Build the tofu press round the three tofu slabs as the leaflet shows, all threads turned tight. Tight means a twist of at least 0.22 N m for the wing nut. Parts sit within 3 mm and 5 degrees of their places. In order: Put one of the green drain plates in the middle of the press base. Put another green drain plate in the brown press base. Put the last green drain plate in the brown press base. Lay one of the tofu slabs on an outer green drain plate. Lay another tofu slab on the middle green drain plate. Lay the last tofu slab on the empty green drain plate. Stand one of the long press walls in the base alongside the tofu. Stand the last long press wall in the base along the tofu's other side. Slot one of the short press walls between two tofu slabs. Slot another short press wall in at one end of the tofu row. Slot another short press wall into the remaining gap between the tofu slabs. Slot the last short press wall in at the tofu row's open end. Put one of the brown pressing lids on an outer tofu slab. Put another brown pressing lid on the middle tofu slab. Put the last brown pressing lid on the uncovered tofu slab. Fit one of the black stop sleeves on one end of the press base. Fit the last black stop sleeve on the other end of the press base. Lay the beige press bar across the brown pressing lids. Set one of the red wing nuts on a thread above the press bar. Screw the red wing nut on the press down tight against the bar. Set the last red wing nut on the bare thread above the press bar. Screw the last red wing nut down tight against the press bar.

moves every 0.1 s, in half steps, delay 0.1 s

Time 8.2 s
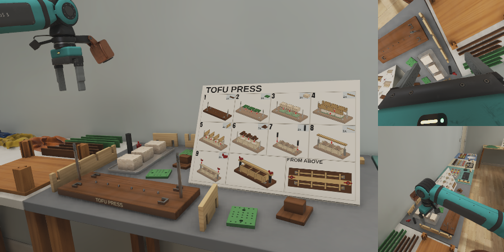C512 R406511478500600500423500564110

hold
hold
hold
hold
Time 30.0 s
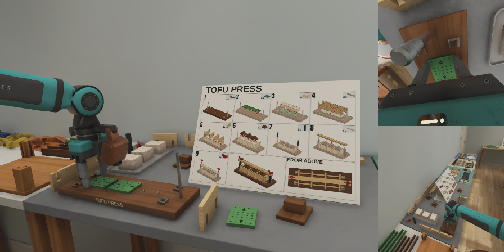C512 R428575438500600499546501589057

hold
hold
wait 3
R501472497500498500500
R504444491500496500500
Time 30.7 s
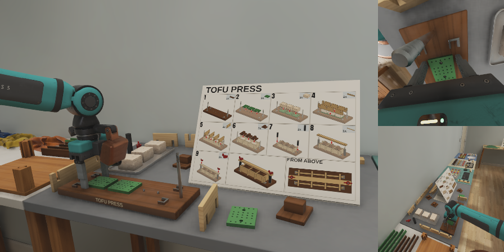C512 R428575438500600499546501589069

R516418469500486500500
R529412443500472500500
R549424417500458500500
R564444399500450500500
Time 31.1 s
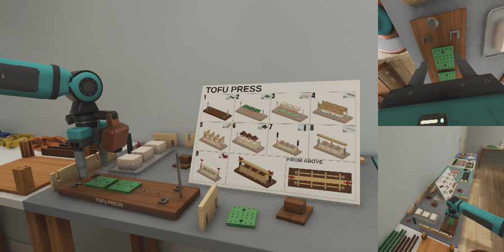C512 R431563434500600499539501592069

R576466394500444500500
R586480391500442498500
R592490396500440498500
R599496401500440498500
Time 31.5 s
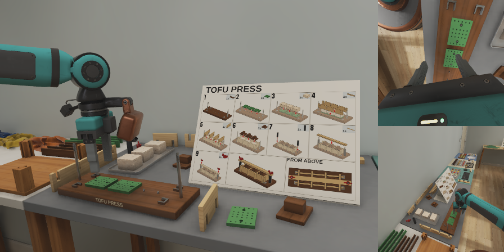C512 R445555414500600500503500600069

R608498410500440500500
R614500418498440500500
R621500429498440500500
R624500437499440498500
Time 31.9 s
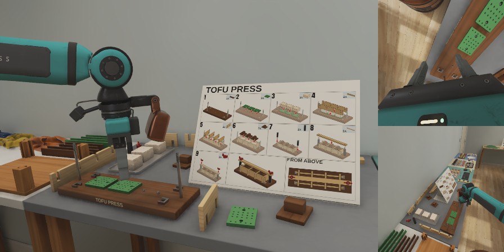C512 R462555400500600500471500596069

R628498446501440498500
R631498456500440500500
R633500467500440500500
R635506476498440499500
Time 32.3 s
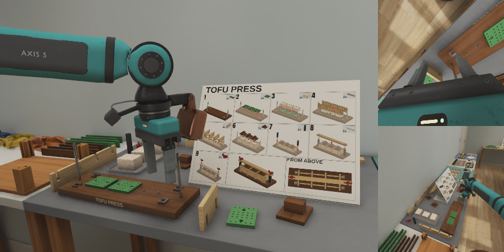C512 R484555390500600501438500579069

R634514486499442499500
R631524494499444498500
R617544501500448500500
R599560505502456499500
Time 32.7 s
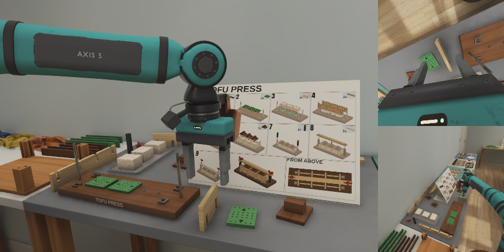C512 R509557387500600500415500552069

R567568504501470497500
R538564503499482498500
R515546501499492498500
R504532501
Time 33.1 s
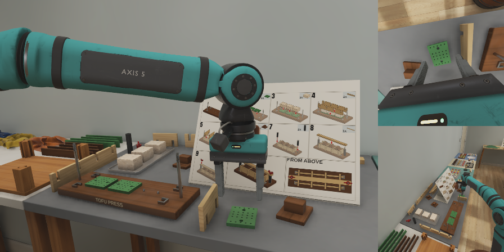C512 R523569388500600500405500532069

R500516500
hold
hold
R497498499
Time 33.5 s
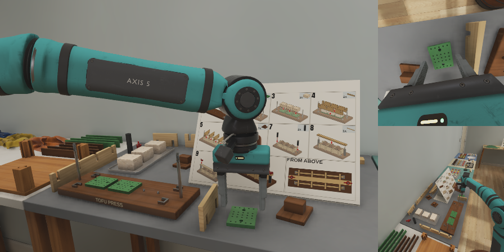C512 R524574388500600500405500531069

hold
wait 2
R496508499500500500507
R496522499
R496528499
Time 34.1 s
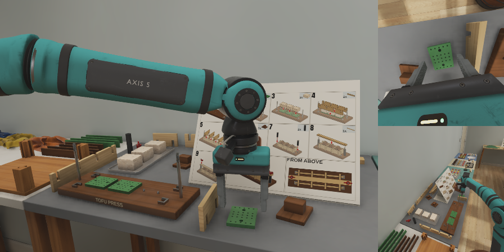C512 R524575388500600500405500531076

R496528501
R496520501
R498512501
R497504499
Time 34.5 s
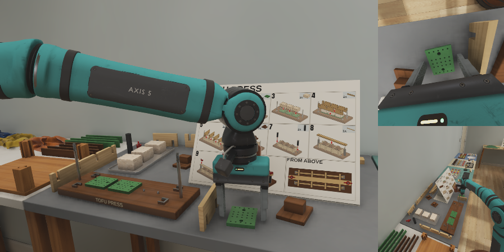C512 R523580388500600500405500531076

R497500499
hold
hold
R498496501500500500473
hold
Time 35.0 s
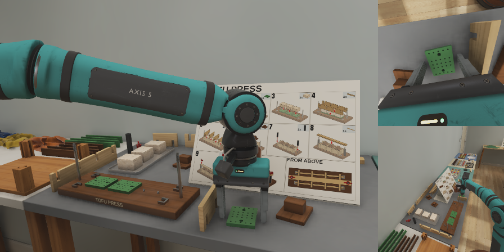C512 R523580388500600500405500531076

hold
R497498499
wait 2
R496472501500500500490
R496446506500498500500
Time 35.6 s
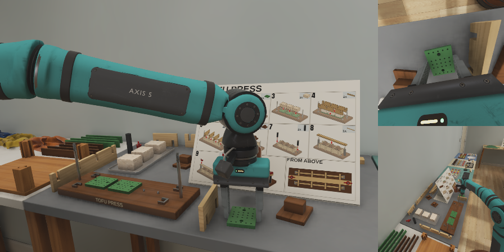C512 R523580388500600500405500531057

R490412516500490500500
R482396529500482500500
R470396553500468500500
R457412576500454500500
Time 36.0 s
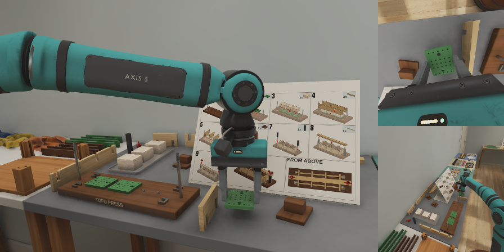C512 R522568390499600500404499526057

R443442595500442500500
R432468605502434500500
R423492606502430500500
R416508601502430500500
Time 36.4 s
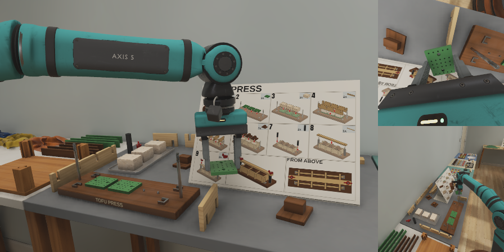C512 R514556405500600500400500494057

R406518590500430500500
R395522576502430501500
R385524551502430501500
R379526522502432501500
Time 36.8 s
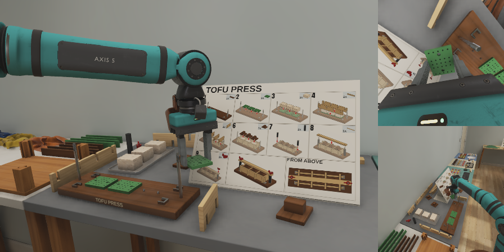C512 R498559422500600500412500453057

R384528488500434500500
R394530464500438500500
R418530454500450500500
R441530457501462502500
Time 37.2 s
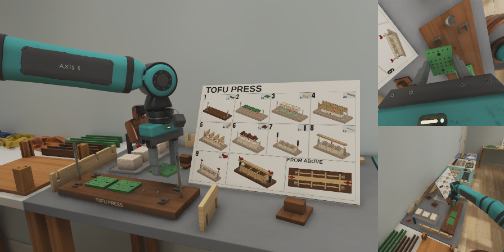C512 R476565421500600500442500419057

R466526470501476502500
R482522485
R492512493
hold
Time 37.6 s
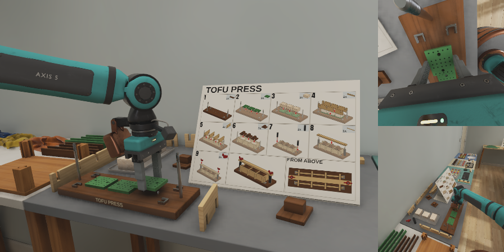C512 R470570416500600501454501411057

hold
hold
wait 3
R500504500497498499500
R502510499
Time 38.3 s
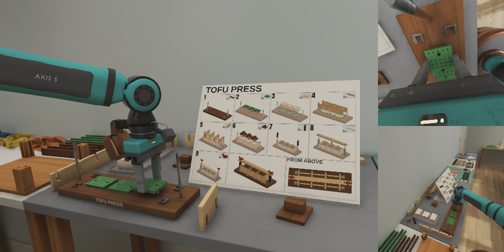C512 R470571416500600501454500411057

R502514499
R499514498
R499510498
R497508499
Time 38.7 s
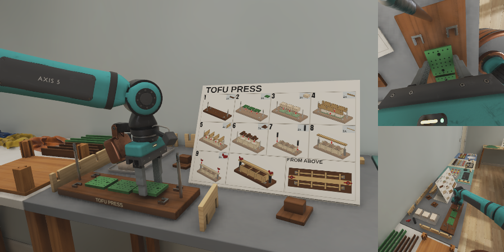C512 R471574416500600499454499411057

R498504501
hold
hold
hold
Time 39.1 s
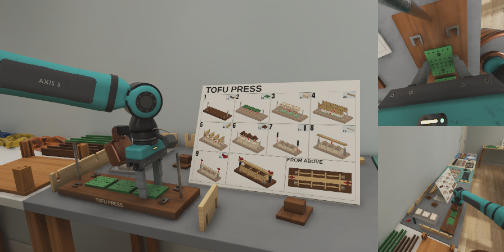C512 R471575416500600499454499411057

R497498499500500500519
hold
hold
hold
hold
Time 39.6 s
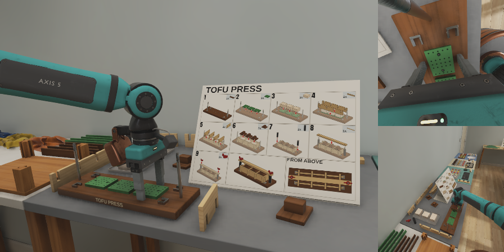C512 R471575416500600499454499411076

hold
R494480510500508500500
R488462524500518500500
R475454552500536500500
R465460575500554500500
R458468594500566500500
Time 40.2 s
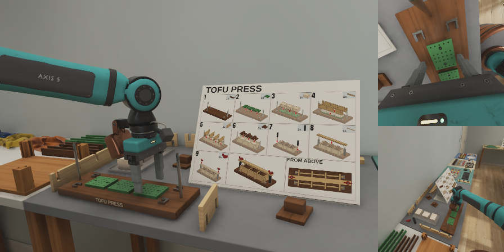C512 R469570420500600499446499416076

R455472601500572500500
R452476603500574500500
R452480603501574498500
R453482603503574499500
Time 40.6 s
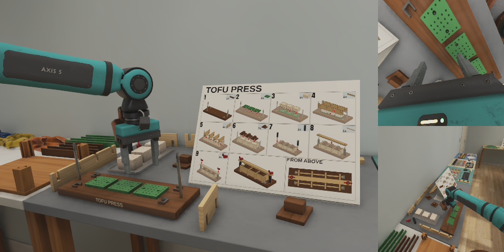C512 R462565437500600499416499446076

R453484604503574499500
R454484604502574501500
R453486604500574500500
R454490599500572500500
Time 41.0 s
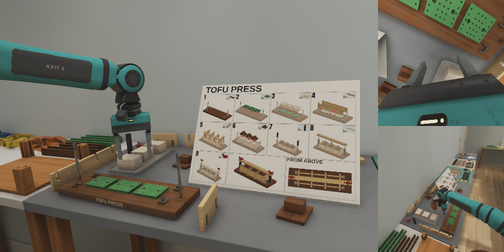C512 R454562455500600500401500488076

R458494592502566500500
R464502578502556500500
R472508561502544500500
R482512537502528499500
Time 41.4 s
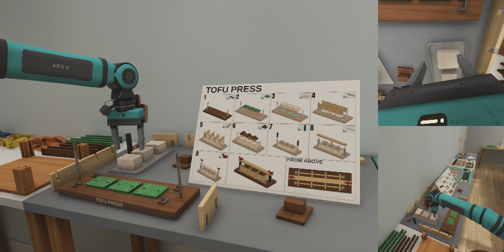C512 R447562472500600499404500529076

R492514518
R497512503
hold
R499502498500500500500
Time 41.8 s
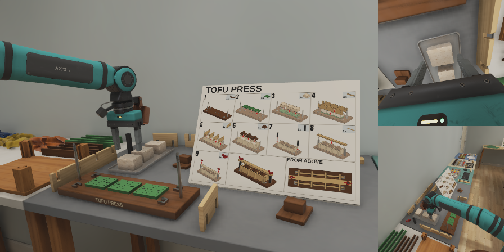C512 R445564477500600500409500541076

R499498498
hold
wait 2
R499520498
R500542500500502500500
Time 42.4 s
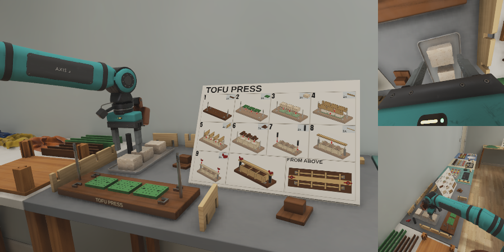C512 R445565477500600500409500541076

R500556500
R497552499
R497538499
R497526497
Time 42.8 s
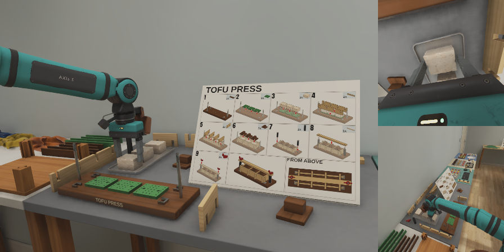C512 R445574477500600500409500541076

R499514498
hold
hold
hold
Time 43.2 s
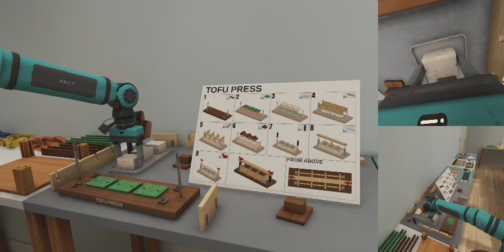C512 R445577477500600500409500541076

R499498498500500500497
R499498498500500500496
hold
R497496499500500500497
hold
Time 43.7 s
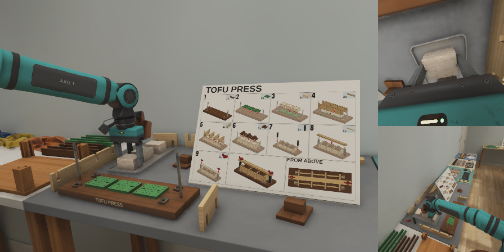C512 R445577477500600500409500541072

R498496501500500500497
R500498500
R500498500500500500497
R499498498
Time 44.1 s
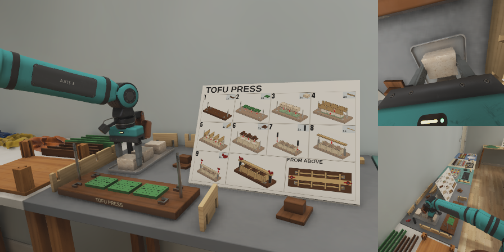C512 R445577477500600500409500541066

hold
R499498498502500499497
hold
hold
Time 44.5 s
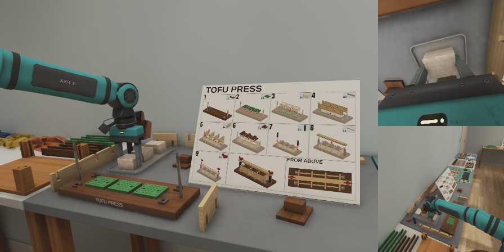C512 R445577477500600500409500541062

R499498498500500500497
hold
hold
hold
